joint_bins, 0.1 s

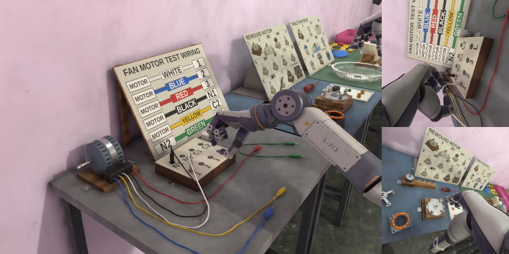R joints 101 15 -86 104 -115 93 -92, 520 43 1073, 0 0 -100, 100 0 0, 96, tips 15 -12 123, 21 106 124, 4 106 125, -13 107 122, -28 104 102. L joints -31 30 58 120 29 -62 -26, 291 678 912, 0 62 -78, -97 -18 -14, 13, tips 17 -27 106, 17 -67 108, 6 -43 74, -10 -40 66, -21 -39 60. Torso joints 679. Camera -381 954 1326, 86 -27 -43, -30 -95 0

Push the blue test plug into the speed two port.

128 128 128 128 128 128 128 255 128 128 128 128 128 128 128 128 128 128 128 128 128 128 128 127 125 136 128 140 123 131 35 128 128 128 128 128 128 128 128 128 128 128 128 128 128 128 128
